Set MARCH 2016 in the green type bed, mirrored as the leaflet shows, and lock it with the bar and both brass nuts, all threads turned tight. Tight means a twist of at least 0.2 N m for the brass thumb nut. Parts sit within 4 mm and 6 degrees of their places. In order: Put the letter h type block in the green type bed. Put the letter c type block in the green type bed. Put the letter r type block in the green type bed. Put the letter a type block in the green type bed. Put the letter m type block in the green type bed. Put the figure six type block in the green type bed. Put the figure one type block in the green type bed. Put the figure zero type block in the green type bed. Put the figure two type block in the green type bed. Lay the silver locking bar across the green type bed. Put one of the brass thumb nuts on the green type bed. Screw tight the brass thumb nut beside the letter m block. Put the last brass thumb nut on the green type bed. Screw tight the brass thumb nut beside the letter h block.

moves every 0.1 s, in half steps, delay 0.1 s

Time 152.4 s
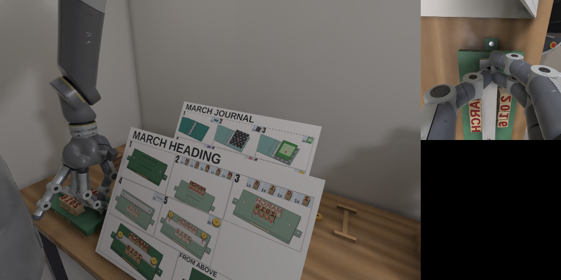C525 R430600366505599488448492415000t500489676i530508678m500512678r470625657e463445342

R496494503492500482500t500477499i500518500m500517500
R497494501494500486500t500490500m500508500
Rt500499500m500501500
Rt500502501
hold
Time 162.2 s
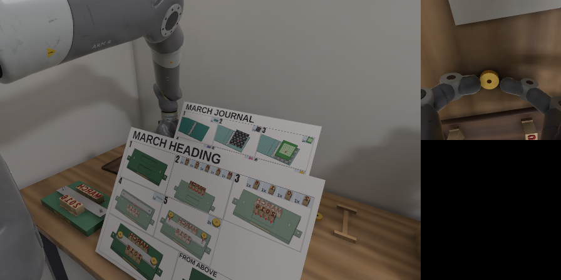C525 R466614442500600500434500425024t500475658i530625657m500522660r470625657e475488361

Rt500503500m500495500
Rt500504500m500495500
Rt500499500m500495500
Rt500501498i500499501m500496498r500499501
Rt500502497i500494505m500495496r500494505
Rt500503498i500493506m500496497r500493506
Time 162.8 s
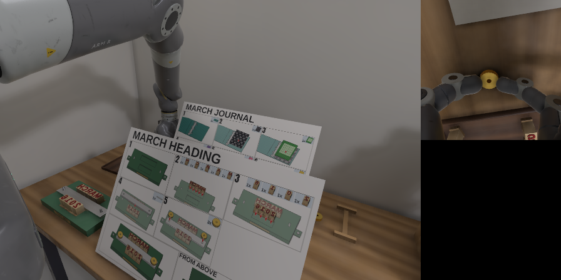C525 R466614442500600500434500425017t500476659i530625657m500517661r470625657e475488361

Rt500505498i500492506m500494498r500492506
Rt500506498i500492506m500493497r500492506
Ri500492506r500492506
Rt500506497i500492505m500492496r500492505
Rt500507497i500492505m500491496r500492505
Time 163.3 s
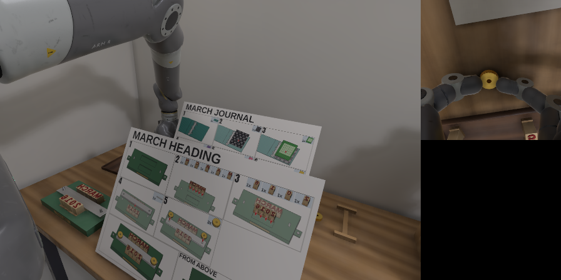C525 R466614442500600500434500425017t500477658i530613666m500517660r470613666e475488361

Ri500492505m500490495r500492505
Ri500492505r500492505
R500498500i500492505r500492505
R503488504i500493504r500492504
R506474510
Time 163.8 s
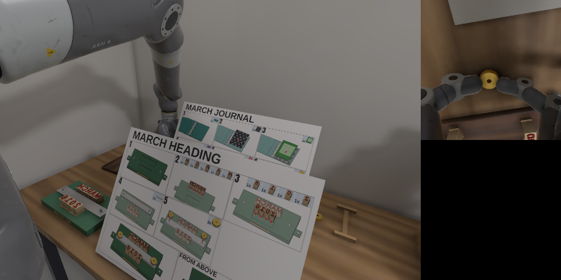C525 R466613442500600499434499425017t500477658i530603672m500517660r470603672e475488361

R509454514i500497501r500496502
R509440516i500498501r500497501
R511440517i500497501
R508450515
R499470518499500502500
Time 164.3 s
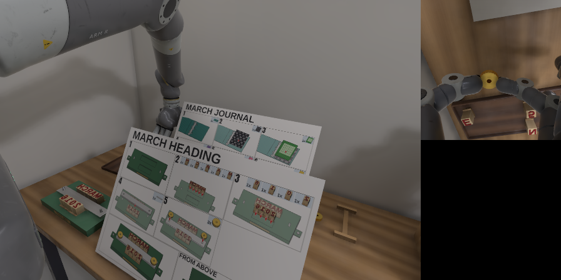C525 R468601446500600500434500425017t500477658i530597676m500517660r470595676e475483360

R489488524497502505500
R476500532496506507500
R461502538495514509500
R439500524497530505500
R422500501504548502500
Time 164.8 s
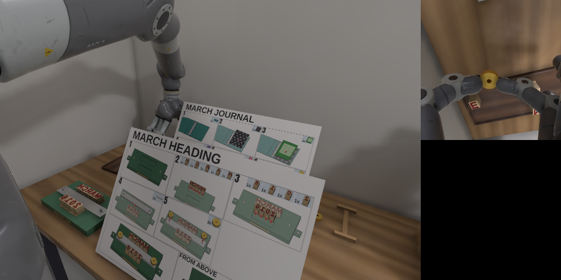C525 R463597453494600497430494429017t500477658i530595676m500517660r470595676e469489364

R420498471508558502500e483430489
R432496450509560505500e475406480
R440498438509562505500e455396474
R444498427510564503500e434396471
R446498419511566501500e413400467
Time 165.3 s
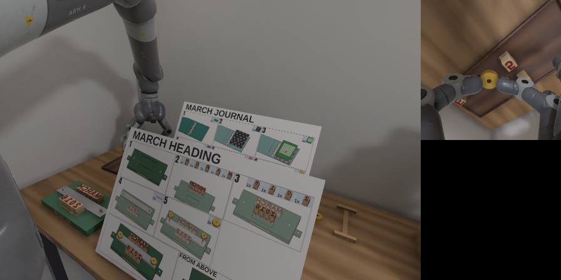C525 R443597446492599506404494474017t500477658i530595676m500517660r470595676e460471361

R453498418512566499500e407416466
R458498418510564499500e404432467
R460500417508562498500
R465500418506560497500
R468498419505558496500
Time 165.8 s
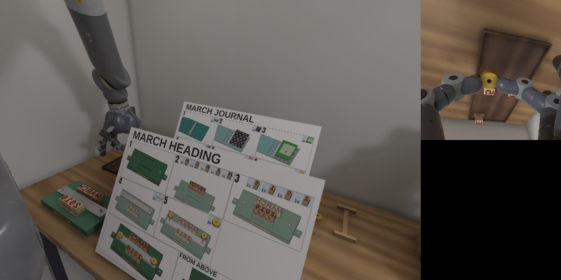C525 R431597424501598520407494535017t500477658i530595676m500517660r470595676e434449352

R471498419503558495500e404476464
R476500405497564496500e410482461
R483500389493572496500
R493500383490574501500
R507500381486570509500
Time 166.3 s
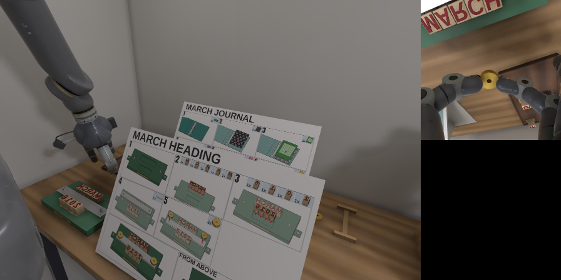C525 R424597398515598515444496583017t500477658i530595676m500517660r470595676e408442341

R525500391488558514500
R531500405490546519500
R528500427494534520500
R525500445496524516500
R517508464496516512500
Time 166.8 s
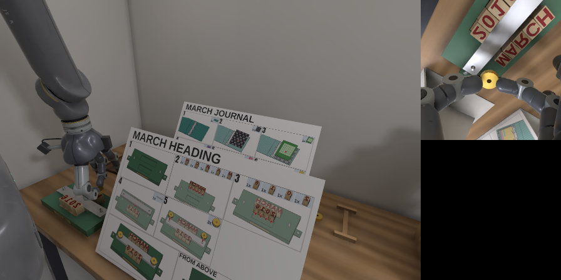C525 R429597370506600502493499600017t500477658i530595676m500517660r470595676e419435336

R509516480498508508500
R505522491
R502522496
R500516500
hold
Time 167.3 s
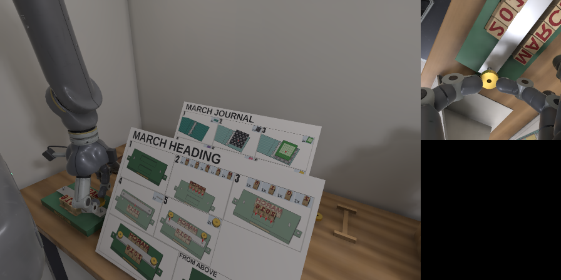C525 R431601364500600500500500600017t500477658i530595676m500517660r470595676e428436339

hold
hold
R498502499500502500500
R498506499
R500508500
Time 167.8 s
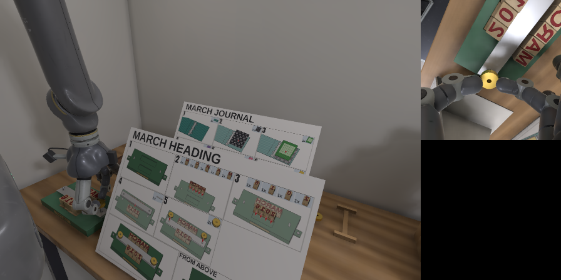C525 R431602364500600500501500600017t500477658i530595676m500517660r470595676e428437340

R500508500
R500506500
R500506500
R501510498
R501512498
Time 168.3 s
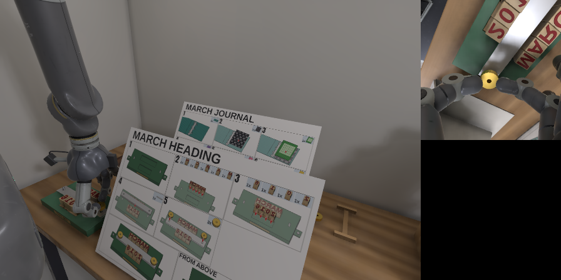C525 R431604364500600500501500600017t500477658i530595676m500517660r470595676e429439342

R500510500
R500506500502502501500
R500508500502514501500
R500508500500526500500
R500506500500536500500
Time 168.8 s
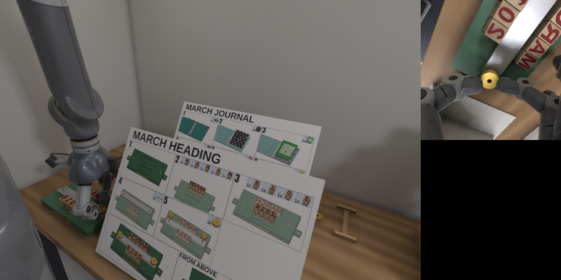C525 R431606364500600501506499600017t500477658i530595676m500517660r470595676e430440343

R500504500500546500500
R503502499499562502500
R503502499500578500500
R501502498500584500500
R501502498500582500500
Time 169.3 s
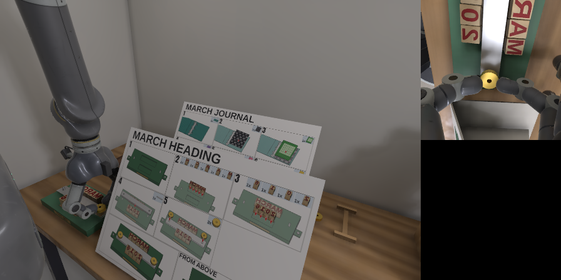C525 R432606364500600500555500584017t500477658i530595676m500517660r470595676e427440343

R501502498500582500500
R501502498500578500500
R501500498500548500500
R501498498500516500500
R500496500
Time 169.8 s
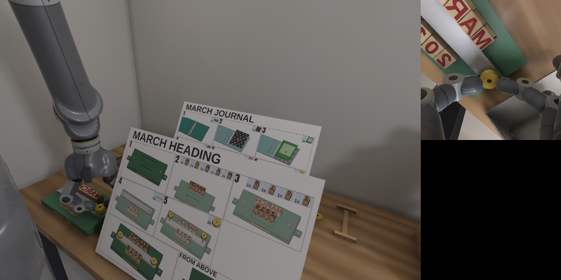C525 R432606364500600500595500531017t500477658i530595676m500517660r470595676e423440343

R500494500
hold
Rt500508496m500489495
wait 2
Rt500506497m500492496
Rt500502499m500497499
Rt500499500m500501500
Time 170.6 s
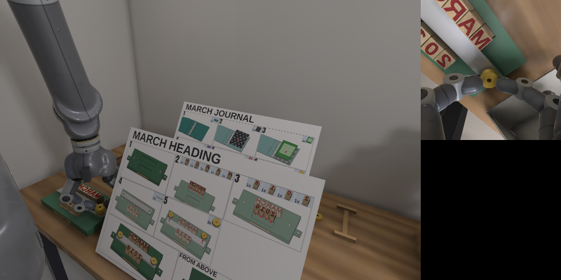C525 R432605364500600500595500530016t500477659i530595676m500517661r470595676e422440342

Rt500497500m500502500
R501498498t500496500m500504500
Rt500496499i500510495m500507499r500510495
Rt500499499i500519490m500505499r500517491
Ri500520488r500517490
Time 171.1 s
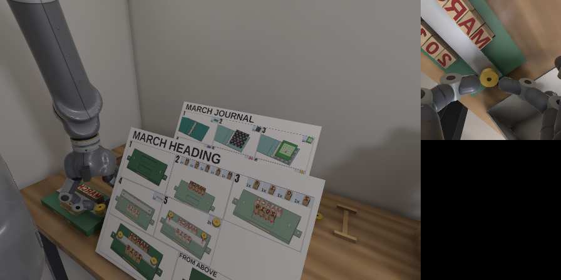C525 R432605364500600500595500530025t500473659i530601674m500522661r470600673e422440342

Ri500514490r500516490
R500500500i500510492r500513491
R500500500500496500500i500511491r500509492
R500498500500472500500
R499498502500444500500r500504496
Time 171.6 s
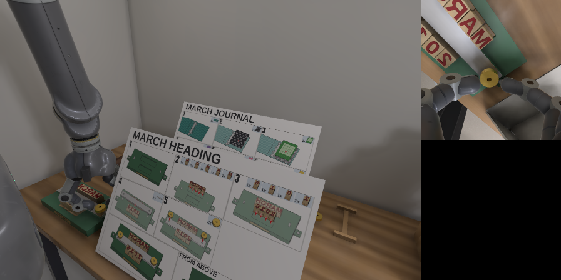C525 R432605364500600500594500534026t500474658i530622660m500524660r470621661e422440342

R499500502500422500500r500503497
R499504502500410500500r500503497
R499504502500406500500
R500504500500408500500t500505500m500495500r500506495
R500504500500418500500
